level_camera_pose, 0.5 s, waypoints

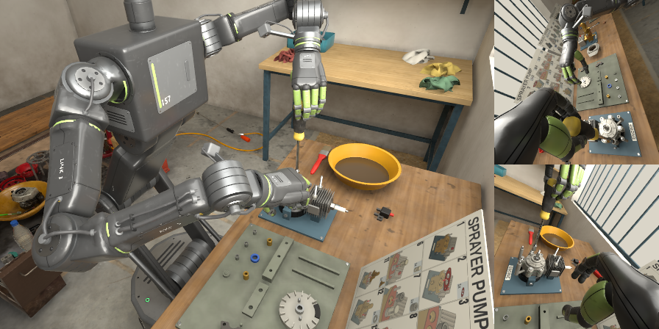R 69 463 483, 14 95 30, 83 -27 49, 46, tips 15 16 124, 23 77 125, 6 77 125, -10 40 66, -21 39 59. L 118 360 694, 1 100 0, 8 0 100, 23, tips 12 -27 124, 17 -65 125, 1 -66 125, -13 -60 121, -28 -62 109. Base. Camera 1476, -1 60 80, 100 2 0
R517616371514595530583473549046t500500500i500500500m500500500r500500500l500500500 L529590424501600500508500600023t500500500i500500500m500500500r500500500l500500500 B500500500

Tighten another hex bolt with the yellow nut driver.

R517616371514594530583473548046t500499500i499500500r500501499l500500499 L529591425501600500517500599008t506464484i503525489m502511496r500499500
